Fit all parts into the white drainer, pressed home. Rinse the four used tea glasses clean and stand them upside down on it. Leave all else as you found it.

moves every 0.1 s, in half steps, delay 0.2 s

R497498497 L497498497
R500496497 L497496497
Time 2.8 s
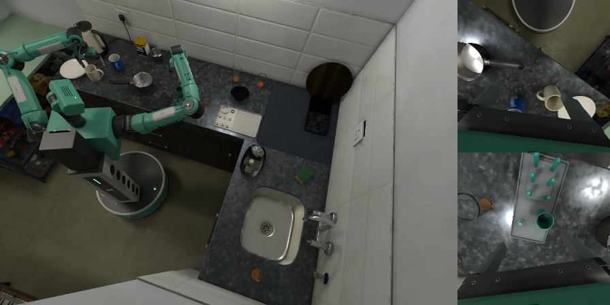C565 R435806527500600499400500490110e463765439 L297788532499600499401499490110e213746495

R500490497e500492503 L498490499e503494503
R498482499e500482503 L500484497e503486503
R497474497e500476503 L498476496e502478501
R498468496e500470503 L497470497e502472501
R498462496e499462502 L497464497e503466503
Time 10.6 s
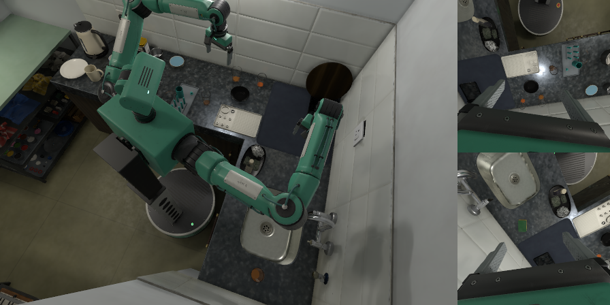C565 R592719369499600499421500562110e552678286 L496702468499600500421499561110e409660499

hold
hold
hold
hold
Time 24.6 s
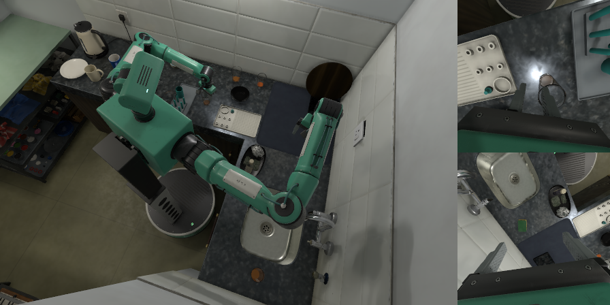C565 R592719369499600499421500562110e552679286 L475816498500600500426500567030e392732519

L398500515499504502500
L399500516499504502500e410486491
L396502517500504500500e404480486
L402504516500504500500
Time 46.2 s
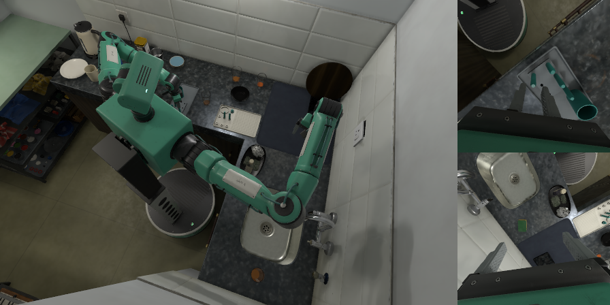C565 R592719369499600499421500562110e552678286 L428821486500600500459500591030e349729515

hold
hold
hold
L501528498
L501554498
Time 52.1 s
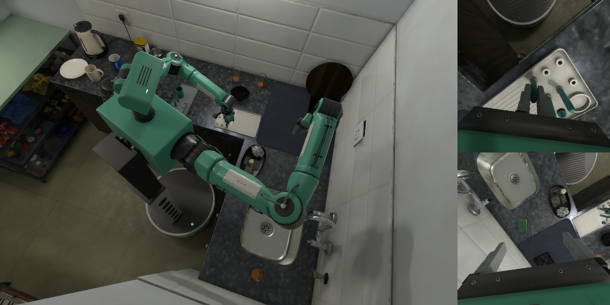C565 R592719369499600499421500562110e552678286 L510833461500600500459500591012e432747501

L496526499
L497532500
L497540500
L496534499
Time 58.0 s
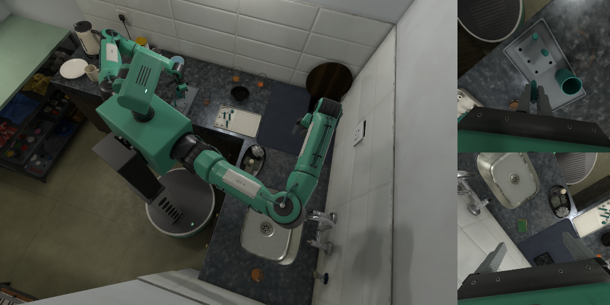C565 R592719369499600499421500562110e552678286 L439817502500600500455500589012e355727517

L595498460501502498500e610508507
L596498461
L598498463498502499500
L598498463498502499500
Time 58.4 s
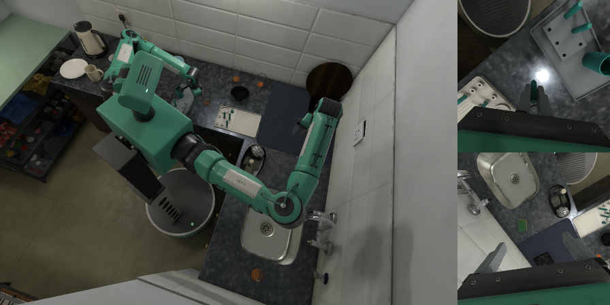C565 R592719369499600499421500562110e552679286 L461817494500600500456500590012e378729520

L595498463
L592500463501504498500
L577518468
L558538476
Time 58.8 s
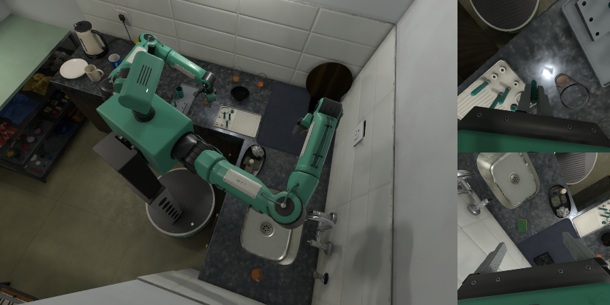C565 R593719369499600499421500562110e552679286 L483817486500600500457500590012e401733517

L532550488
L507550498
L496532499
L496510499
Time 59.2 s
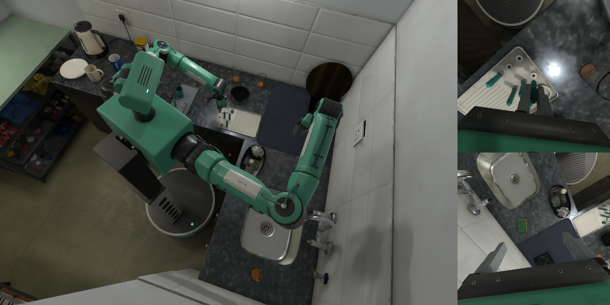C565 R593720369499600499421500562110e552678286 L497824480500600500459500591012e415738512

hold
L497498500
hold
hold
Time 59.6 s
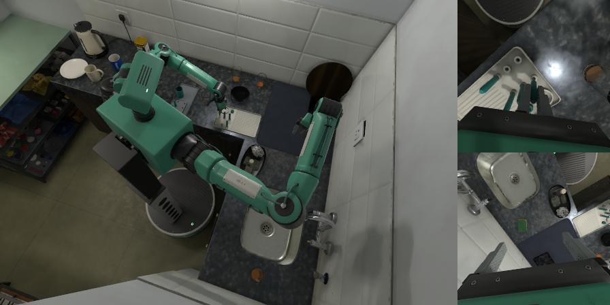C565 R592719369499600499421500562110e552678286 L497829480500600500459500591012e416741511

L496496502
hold
hold
hold
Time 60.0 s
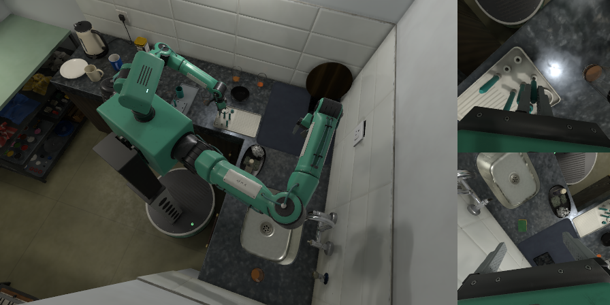C565 R593719369499600499421500562110e552678286 L497828480500600500459500591012e416741511

L497506500
L496514499
L495514496
L497510497
L496506499
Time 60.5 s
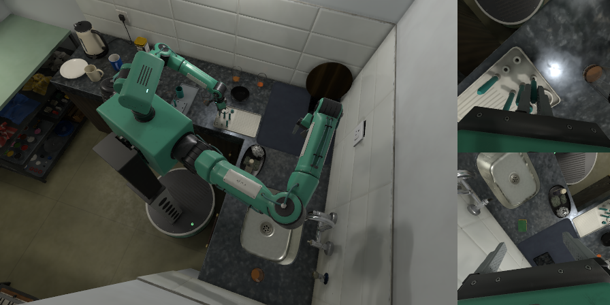C565 R592719369499600499421500562110e552679286 L497830480500600500459500591012e416742511

L494502498
L498500496
L501502498
L502500501
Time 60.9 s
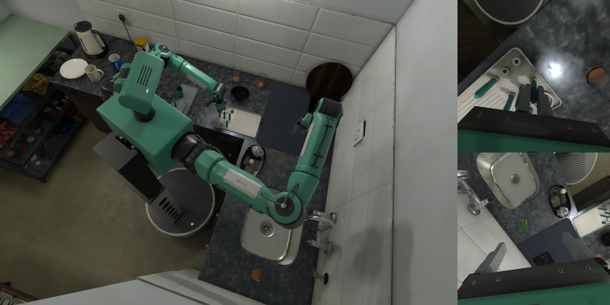C565 R592719369499600499421500562110e552678286 L497832480500600500459500591012e415743511

L499500504
L495500503
L493500502
L496500499
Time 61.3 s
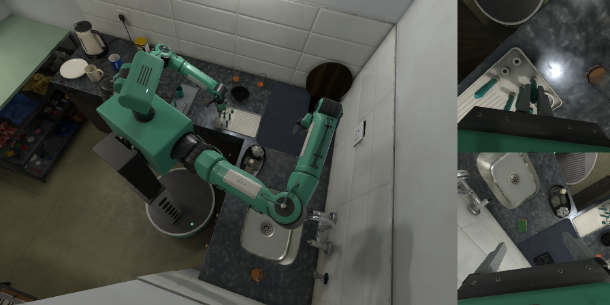C565 R592719369499600499421500562110e552679286 L497832480500600500459500591012e416743511

L498502499
L498506499
L497508500
L497508500
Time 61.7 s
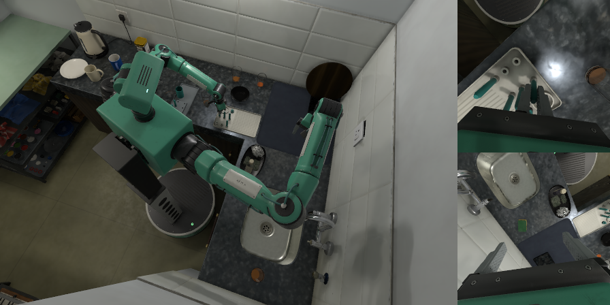C565 R592719369499600499421500562110e552678286 L497832480500600500459500591012e416743511

hold
hold
L497514500
L497524500
L497532500
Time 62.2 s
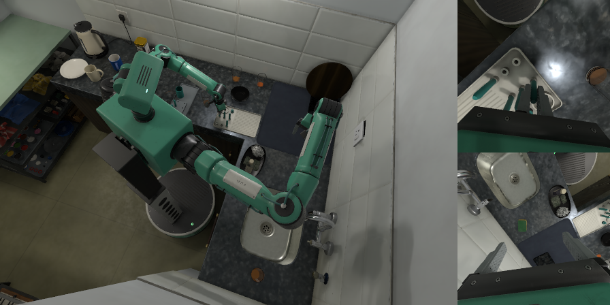C565 R592719369499600499421500562110e552678286 L497833480500600500459500591012e416743510

L497532500
L497534500
L497532500
L497518500
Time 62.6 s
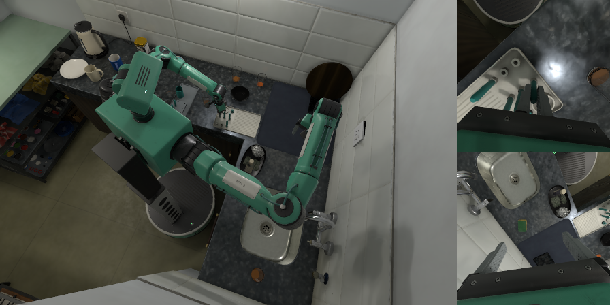C565 R592719368499600500421500562110e552678286 L497834480500600501459500591012e416744510

L497506500498500499514
L497502500
L497496500500500500500
L497468497
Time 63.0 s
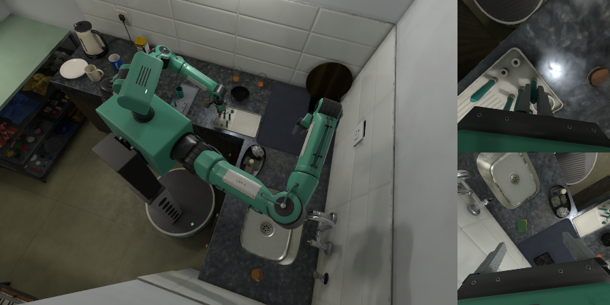C565 R593720369499600499421500562110e552678286 L497834480500600500459500591016e416744510

L494442498500500500504
L487420500
L475412505
L440442515
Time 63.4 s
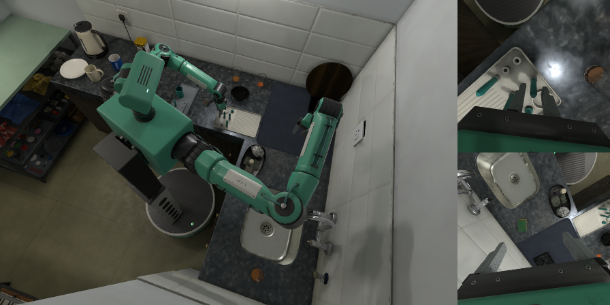C565 R592719369499600499421500562110e552679286 L497829480500600500459500591030e415741511

L407480523
L390498527
L389500526e399484519
L390500524e399482514
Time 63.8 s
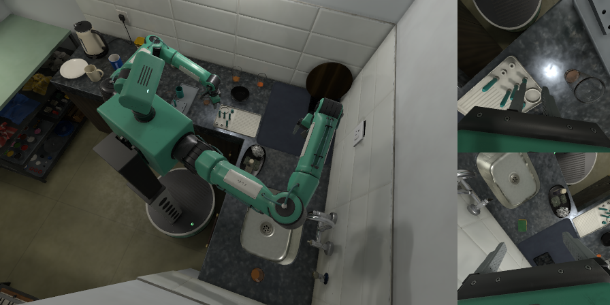C565 R593720369499600499421500562110e552678286 L485816483500600500459500591030e403733517

L393500524500500500500e394486507
L393500527e392486500
L392500528
L391500526
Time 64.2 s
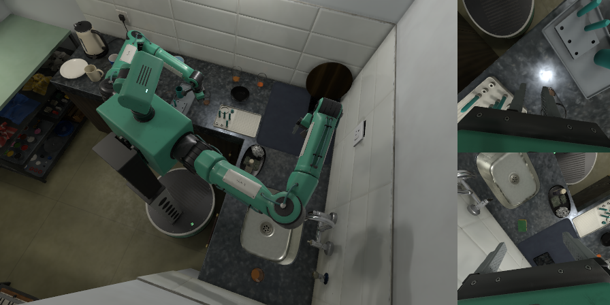C565 R592719369499600499421500562110e552679286 L464817488500600500459500591030e379730520

L389500526
L391500526
L395504524
L422518517
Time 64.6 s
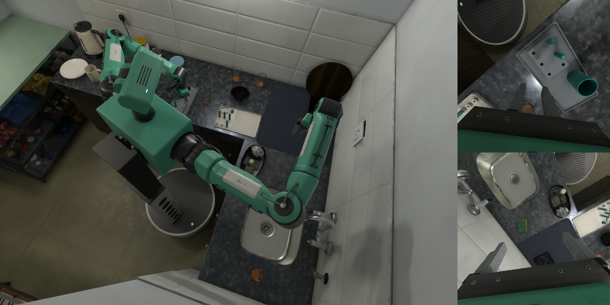C565 R592719369499600499421500562110e552679286 L437816495500600500459500591030e354727517

L454532511
L480524504
hold
hold
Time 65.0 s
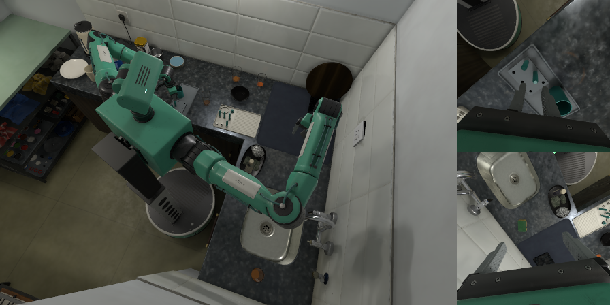C565 R592719369499600499421500562110e552679286 L420820498500600500459501591030e337726511

hold
hold
hold
hold
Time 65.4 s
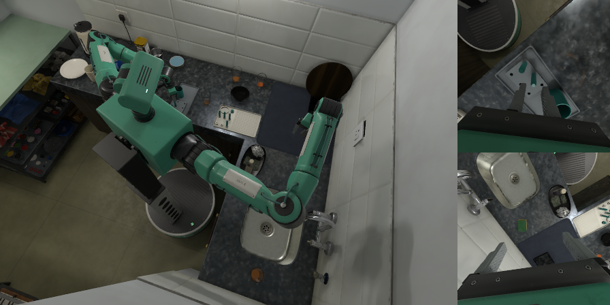C565 R592719369499600499421500562110e552679286 L420821499500600500459500591030e337726510

L501500498
hold
hold
hold
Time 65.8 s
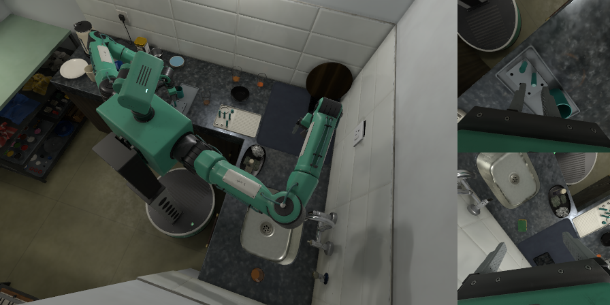C565 R592719369499600499421500562110e552679286 L420821499500600500459500591030e337726510

L497526500e513504506
L497554500
L498562499
L498554499
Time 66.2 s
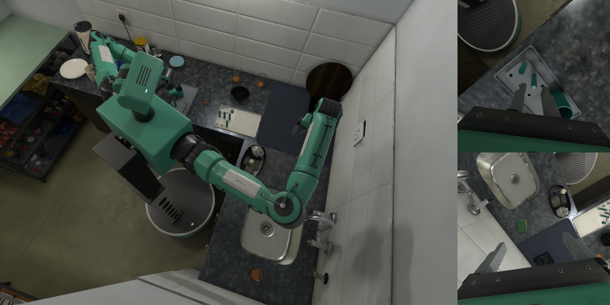C565 R592719369499600499421500562110e552679286 L420824499500600500458500591030e338727511

L497530500
L497508497
hold
L497498497500500500470
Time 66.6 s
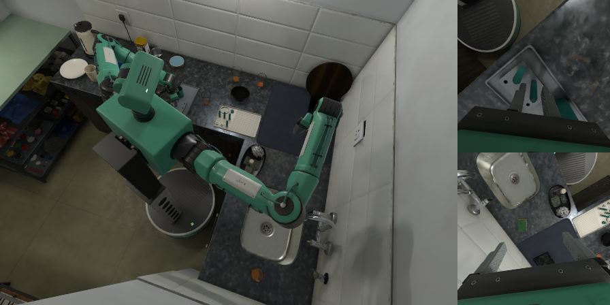C565 R592719369499600499421500562110e552679286 L420835499500600500459500591030e342731512

hold
hold
hold
hold
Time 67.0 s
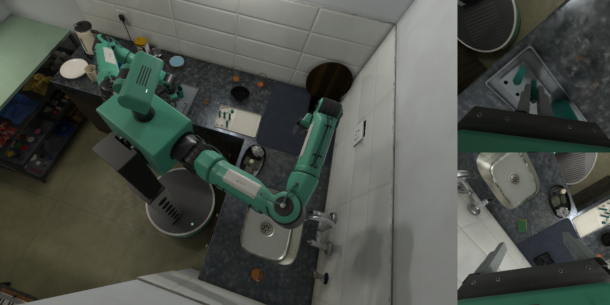C565 R592719369499600499421500562110e552679286 L420835498500600500459500591012e342731512

hold
L498494499
L497474500
L501452498
L523440488
L548442478
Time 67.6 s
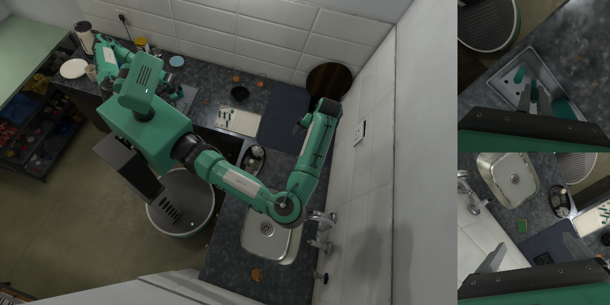C565 R592719369499600499421500562110e552679286 L420833499500600500459500591012e341730512

L573464467e573498528
L588488459
L593498459
L596500456
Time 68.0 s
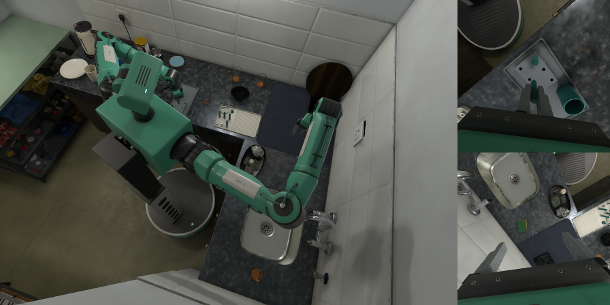C565 R592719369499600499421500562110e552679286 L430822494500600500459500591012e348728515

L591498455
L590498456
L592498457e608514500
L592498457
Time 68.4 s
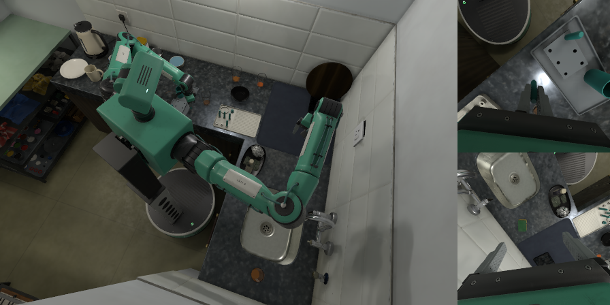C565 R593719369499600499421500562110e552679286 L451822485499600500459500591012e372733519

L595498457
L592500457
L592498457
L590498459
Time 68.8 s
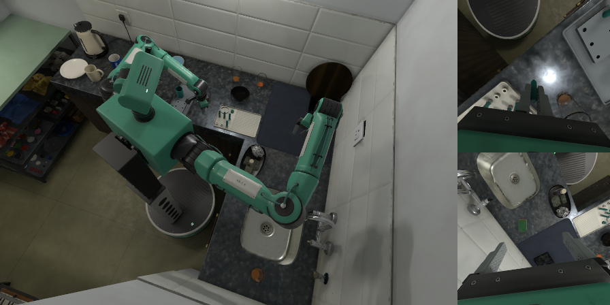C565 R593719369499600499421500562110e552679286 L472822476499600500459500591012e395736518

L590500459
L585506462
L556524474
L523540488
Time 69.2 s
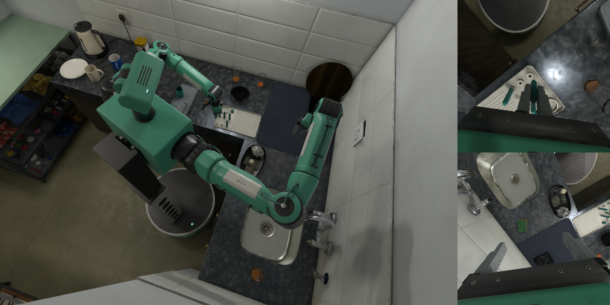C565 R592719369499600499421500562110e552679286 L493822467499600500459500591012e417740511

L503530497
hold
hold
hold
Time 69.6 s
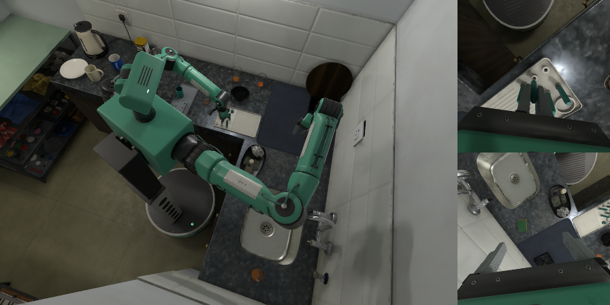C565 R593719369499600499421500562110e552678286 L502828463500600500459500591012e424744506

L497506500
L496514502
L494514500
L496508499
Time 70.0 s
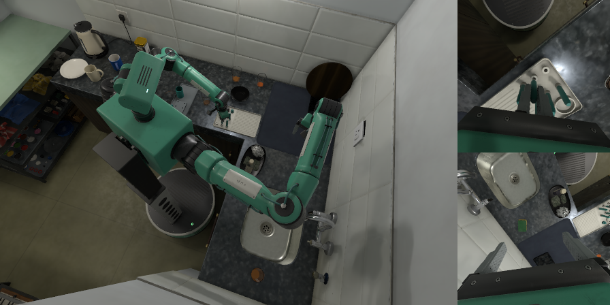C565 R593719369499600499421500562110e552679286 L501829463500600500459500591012e424744506

L496504499
L496502499
L498502499
L501502498
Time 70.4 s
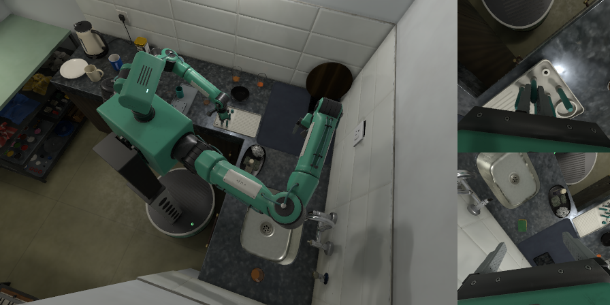C565 R592719369499600499421500562110e552679286 L501832463500600500459500591012e424746506

L502502501
L499500504
L495500503
L492500501
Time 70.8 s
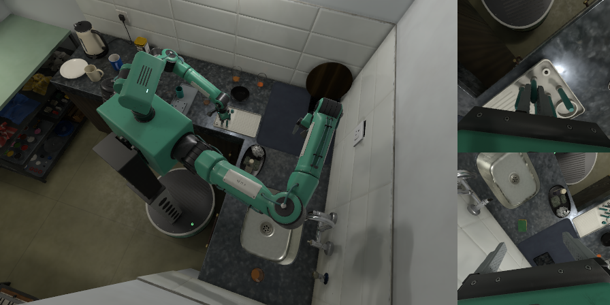C565 R592719369499600499421500562110e552679286 L501832463499600500459500591012e425746506

L496500499
L498502499
L498506499
L498508499
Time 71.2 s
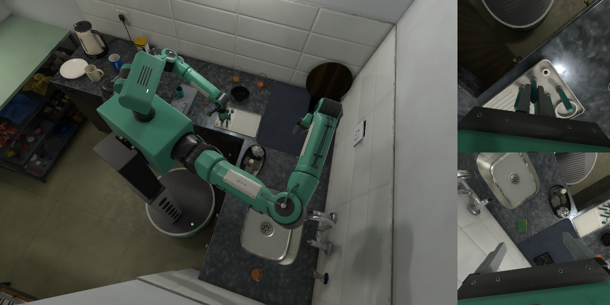C565 R592719369499600499421500562110e552678286 L501832463500600500459500591012e424746506

L497508500
hold
hold
L497514500
L497526500
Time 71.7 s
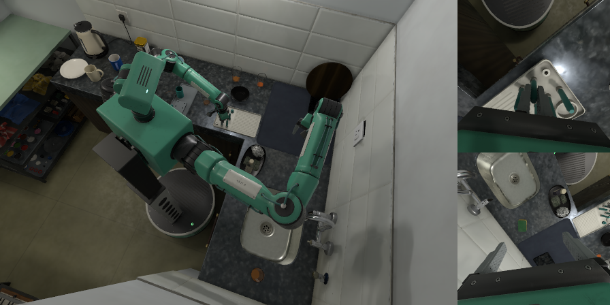C565 R592719369499600499421500562110e552678286 L501833463500600500459500591012e424746506

L497532500
L497534500
L497534500
L497532500
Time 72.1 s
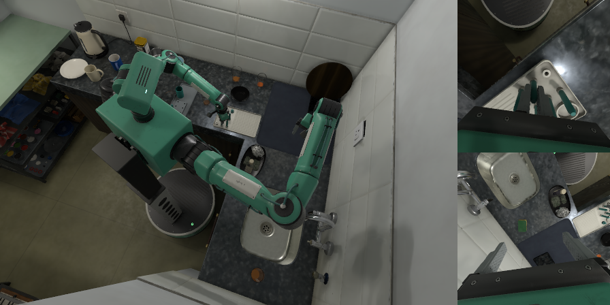C565 R592719368499600499421500562110e552678286 L501834463500600500459500591012e425747505

L497518500
L497506500498500499514
L497502500
L496496499
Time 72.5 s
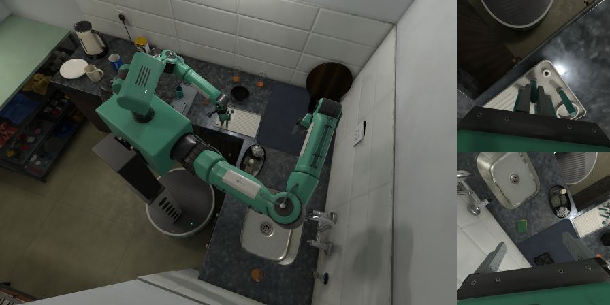C565 R592720368499600499421500562110e552678287 L501834463500600500459500591012e425747505

L494470498
L493450499500500500504
L478440505
L458442512
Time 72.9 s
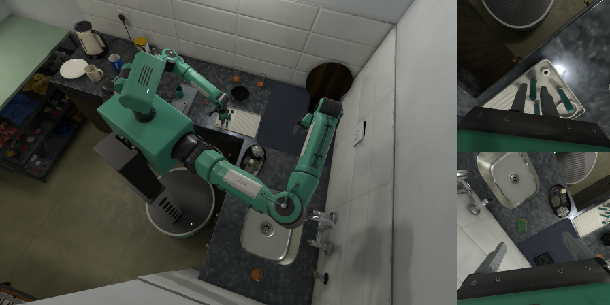C565 R593719369499600499421500562110e552679286 L501831463500600500459500591030e424746506

L432462521
L410486528
L402500529
L402500529
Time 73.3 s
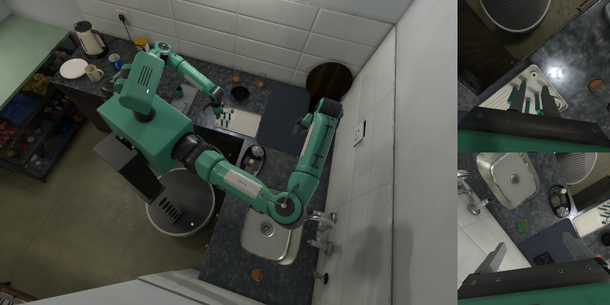C565 R593719369499600499421500562110e552678286 L493821466500600500459500591030e416739512

L402500529
L402500529
L403500530
L403500530
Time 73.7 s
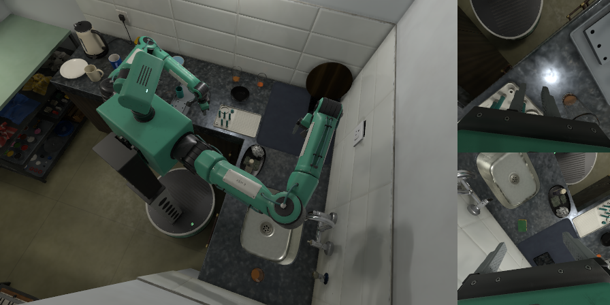C565 R592719369499600499421500562110e552679286 L469821473500600500459500591030e395737518

L402500529e404478502
L403498527
L404498529
L403500530
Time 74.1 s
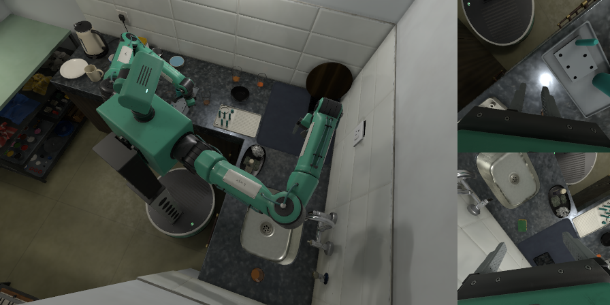C565 R592719369499600499421500562110e552679286 L447821480500600500459500591030e373733519

L403502530
L408500527
L424500522
L447500515
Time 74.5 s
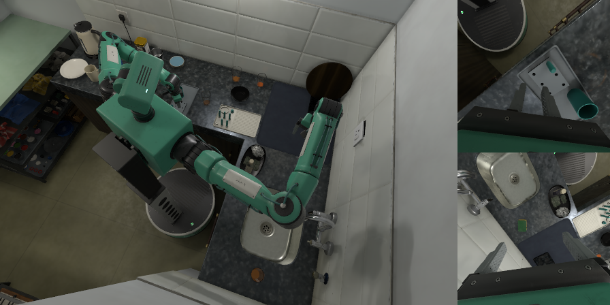C565 R592719369499600499421500562110e552679286 L427821486500600500459501591030e349729515

L472500508
hold
hold
L498498499
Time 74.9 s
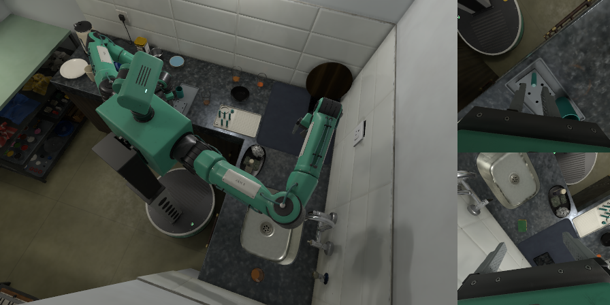C565 R592719369499600499421500562110e552679286 L417821489500600499459501591030e336727510

L497502500
L497526500
L498552499e523516510
L498560499
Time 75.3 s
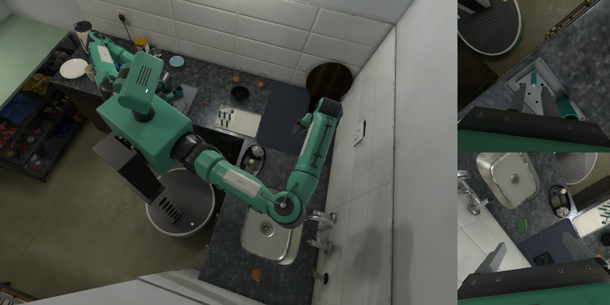C565 R592719369499600499421500562110e552679286 L417822489500600500459500591030e336727510

L500552500501500498500
L498530499
hold
hold
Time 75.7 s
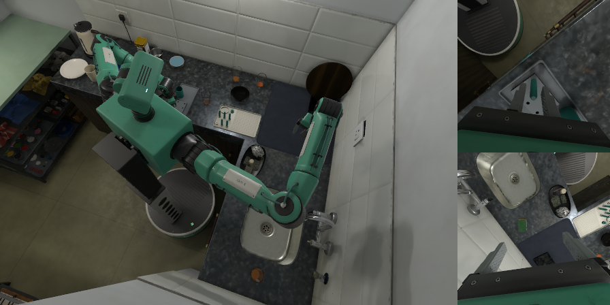C565 R592719369499600499421500562110e552678286 L417834489500600500459500591030e340731511

L497498500500500500470
hold
hold
L498500499
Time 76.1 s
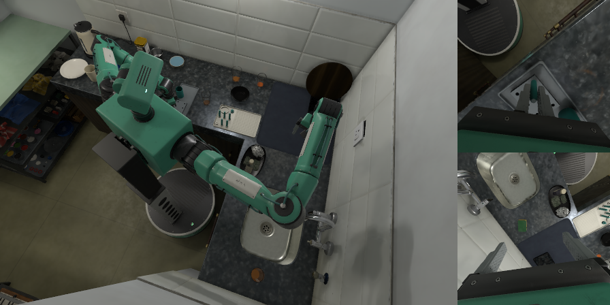C565 R592719369499600499421500562110e552679286 L417835489500600500459500591015e340732511

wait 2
L498496499
L498474499
L504450498
L523440491
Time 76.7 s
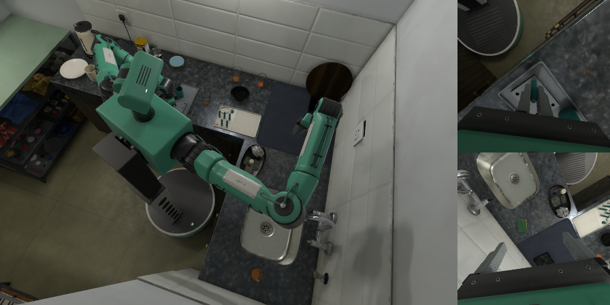C565 R592719369499600499421500562110e552679286 L417834489500600500459500591012e340732511

L550444482
L577466474
L595488468e609512535
L600500467
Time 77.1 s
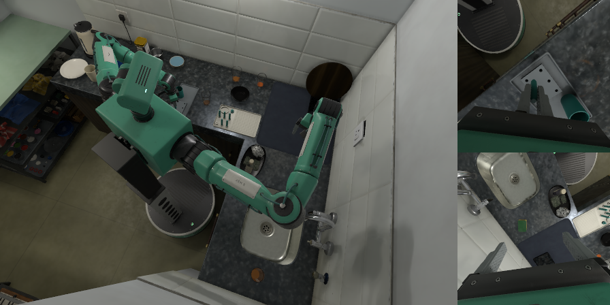C565 R592719369499600499421500562110e552678286 L425822487500600500459500591012e343729513

L600500467
L597498467
L597498467
L598498468
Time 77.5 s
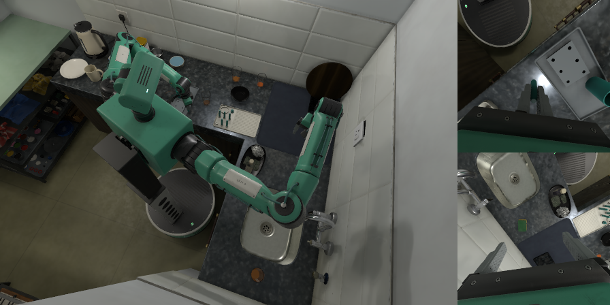C565 R593719369499600499421500562110e552679286 L448822480500600500459500591012e367732519

L600498467
L597498470
L598498468e605508479
L598500468
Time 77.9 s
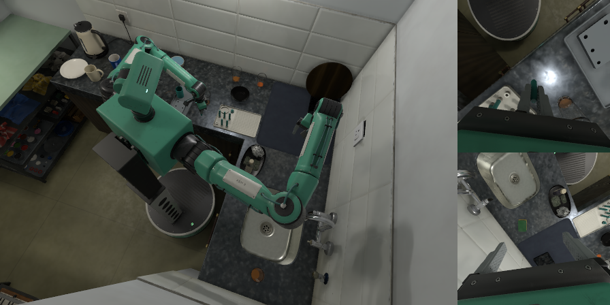C565 R593719369499600499421500562110e552679286 L470822473500600500459500591012e392737518

L591506470
L559524480
L526540491
L504530498
